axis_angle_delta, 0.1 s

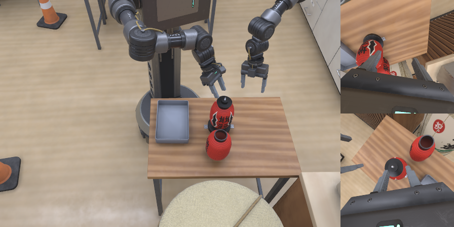R 551 37 1028, 45 27 -85, 51 -86 0, 46. L 564 207 999, 32 -5 -95, 77 60 23, 85. Base. Camera 1258 -458 2032, -55 20 -81, 36 93 -1

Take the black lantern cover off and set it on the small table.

right position: 0.6 2.3 -3.4; rotation: 0.22 -0.40 0.89 2.3
left position: 0.4 1.9 -0.8; rotation: 0.25 -0.52 -0.82 9.9
base: 0.0 0.0 0.0
